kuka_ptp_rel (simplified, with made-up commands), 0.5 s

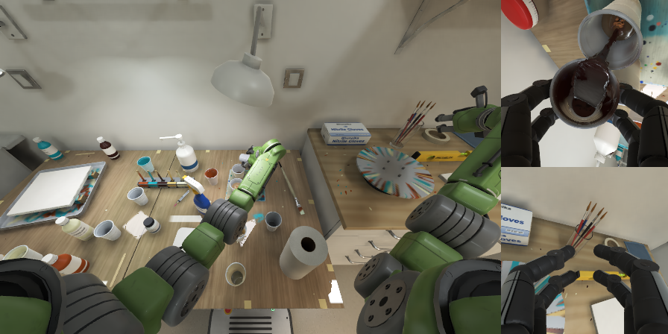R joints 50 37 63 23 46 -79 56, 626 -702 422, 79 -36 -50, -10 -88 47, 22, tips 18 -19 146, 18 19 146, -18 19 146, -18 -19 146. L joints -30 34 30 34 -9 -95 42, 716 6 132, 56 38 -74, -82 39 -42, 46, tips 18 31 146, 18 -31 147, -18 -28 146, -18 28 147. Torso joints 652. Base. Head 0 48. Camera 113 -3 747, 67 0 -75, 0 -100 0

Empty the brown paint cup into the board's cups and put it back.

R: PTP_REL {A1 -0.04, A2 -0.05, A3 0.06, A4 0.03, A5 -0.04, A6 -0.02, A7 0.04}
R: GRIP(21.5)
L: PTP_REL {A1 2.44, A2 -0.34, A3 2.59, A4 0.22, A5 7.70, A6 -1.71, A7 -1.84}
L: GRIP(30.9)
